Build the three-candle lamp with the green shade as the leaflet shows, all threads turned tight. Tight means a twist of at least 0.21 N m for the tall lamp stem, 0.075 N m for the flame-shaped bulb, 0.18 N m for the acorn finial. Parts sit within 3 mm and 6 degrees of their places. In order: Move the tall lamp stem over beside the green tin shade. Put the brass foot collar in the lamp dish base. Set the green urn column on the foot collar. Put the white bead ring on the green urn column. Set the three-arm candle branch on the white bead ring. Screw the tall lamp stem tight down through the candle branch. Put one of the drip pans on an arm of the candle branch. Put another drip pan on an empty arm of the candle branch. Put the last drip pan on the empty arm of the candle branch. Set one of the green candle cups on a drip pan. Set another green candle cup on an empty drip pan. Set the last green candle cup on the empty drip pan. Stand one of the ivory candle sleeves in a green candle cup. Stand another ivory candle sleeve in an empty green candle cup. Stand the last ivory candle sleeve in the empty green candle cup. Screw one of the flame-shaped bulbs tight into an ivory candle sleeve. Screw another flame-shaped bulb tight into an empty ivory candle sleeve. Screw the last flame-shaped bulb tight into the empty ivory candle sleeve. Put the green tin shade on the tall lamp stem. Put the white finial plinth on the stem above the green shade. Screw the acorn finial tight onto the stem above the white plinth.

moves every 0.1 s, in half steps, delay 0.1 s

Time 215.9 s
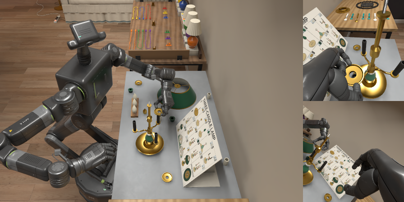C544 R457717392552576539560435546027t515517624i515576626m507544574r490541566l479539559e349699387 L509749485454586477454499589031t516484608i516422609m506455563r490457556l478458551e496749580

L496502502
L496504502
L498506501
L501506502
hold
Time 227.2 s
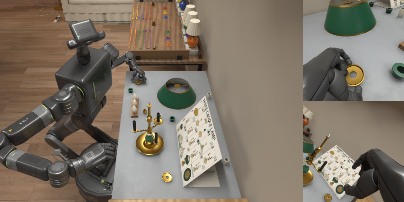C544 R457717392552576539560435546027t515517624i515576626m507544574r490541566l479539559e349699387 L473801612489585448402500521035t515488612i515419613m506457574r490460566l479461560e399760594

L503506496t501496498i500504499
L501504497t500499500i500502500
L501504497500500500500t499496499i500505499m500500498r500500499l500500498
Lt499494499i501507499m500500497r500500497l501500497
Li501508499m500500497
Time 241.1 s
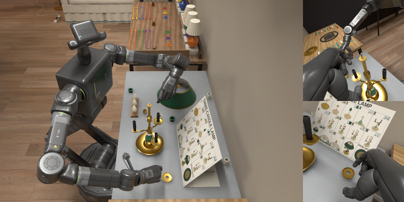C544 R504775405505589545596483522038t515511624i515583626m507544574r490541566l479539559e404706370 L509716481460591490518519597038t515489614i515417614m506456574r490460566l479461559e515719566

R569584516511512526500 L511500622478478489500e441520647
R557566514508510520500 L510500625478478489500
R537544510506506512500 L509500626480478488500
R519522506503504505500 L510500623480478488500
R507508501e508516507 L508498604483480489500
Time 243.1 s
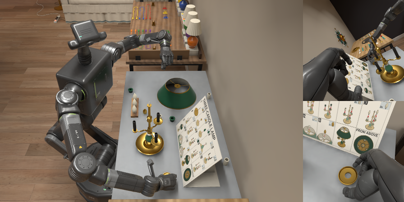C544 R519794408493585552599500513038t515511624i515583626m507544574r490541566l479539559e430718378 L516717543496584446488553584038t515489614i515417614m506456574r490460566l479461559e463721631

L505498571490488489500
L507500597486482487500
L507502596487482489500
L504502574490486489500
L502498544495492494500
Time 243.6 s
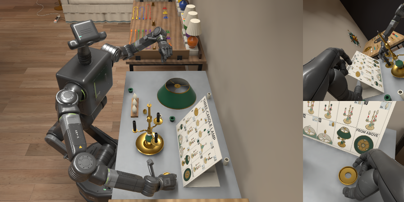C544 R519794409493585552599500513038t515511624i515583626m507544574r490541566l479539559e430718378 L519717563512578438483563576038t515489614i515417614m506456574r490460566l479461559e453739626

L501498520498496496500
hold
hold
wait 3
L498496496
hold
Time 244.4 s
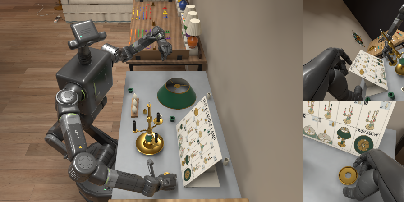C544 R519794409493585552599500513038t515511624i515583626m507544574r490541566l479539559e430718378 L519717567515576437482565574038t515489614i515417614m506456574r490460566l479461559e451743624

L498498496
hold
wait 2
Rt500499500i500502500
Rt500494501i500508501 L500498500
Rt500486500i500515500
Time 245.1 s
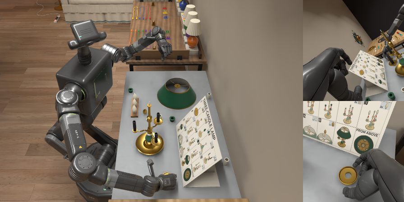C544 R519794409493585552599500513038t515510624i515583626m507544574r490541566l479539559e430718378 L519717567515576437482565574038t515489614i515417614m506456574r490460566l479461559e451743624

Rt500481499i500516499
Rt500484498i500514497
hold
hold
hold
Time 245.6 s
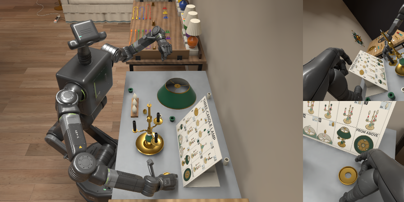C544 R519794409493585552599500513069t515490624i515603624m507544574r490541566l479539559e430718378 L519717567515576437482565574038t515489614i515417614m506456574r490460566l479461559e451742624

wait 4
Ri500498501
R503498505t500505501i500487502
R504500512t500511501i500482497
R505500513t500513501
R504502512t500511499i500493493
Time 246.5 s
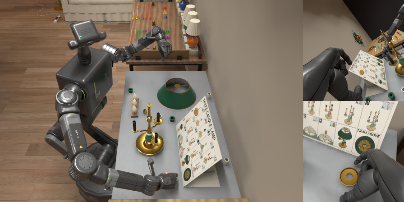C544 R519794410493585552599500513055t515496624i515589623m507544574r490541566l479539559e430718378 L519717567515576437482565574038t515489614i515417614m506456574r490460566l479461559e451742624

R504504512t500510493i500496493
R503506510t500509494i500497499
R502510508t500512501i501490498m500500499r500500499l500500499
R503512505t500498501i500499498m500500501r500499500l500500501
R502512504t500499494
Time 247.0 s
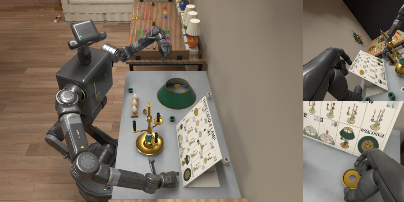C544 R520796413493585552599500513033t515513622i515579617m507544573r490541565l479539559e432719379 L519717567515576437482565574038t515489614i515417614m506456574r490460566l479461559e451742624

R500512500t500502496i500500501m499500500l501500500
R499514498t500513496i501490499m500500497r500500497l500500497
R499514498t500500498i500501500m500499500r500501500l500500499
R500512500t500501499i500499499m500500499r500501500
R498512501i500502499m500500497r500501498l500500498
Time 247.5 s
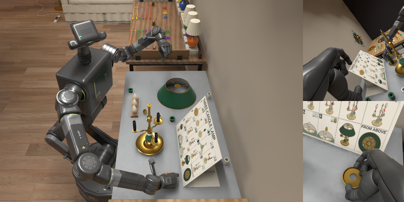C544 R521799413493585552599500513027t516518616i516575615m506544573r490540564l479539558e433722380 L519717567515576437482565574038t515489614i515417614m506456574r490460566l479461559e451742624

R500508500t499495498i499505499m500500501r500500501l500500501
Rt498495497i499506500
Rt498495497i499506500m500500503
Ri500502500
Rt499498499
